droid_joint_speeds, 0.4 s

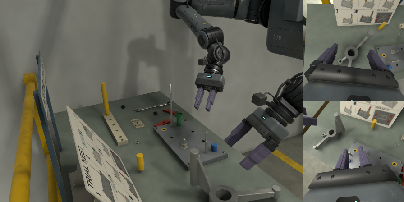R joints 100 35 -116 129 -36 -42 -48, 460 -23 195, 59 41 -70, 58 -82 0, 32. L joints 99 67 -118 126 -32 -33 -65, 522 243 186, 67 -20 -71, -29 -96 0, 94. Torso joints 492. Camera 919 677 587, -32 -86 -40, -92 38 -6

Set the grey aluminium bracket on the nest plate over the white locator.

[0.44, 0.42, 0.19, -0.04, -0.19, 0.82, -0.21, 0.66, -0.52, -0.15, -0.22, -0.29, 0.90, -0.12, -0.61, 0.00, 0.001]
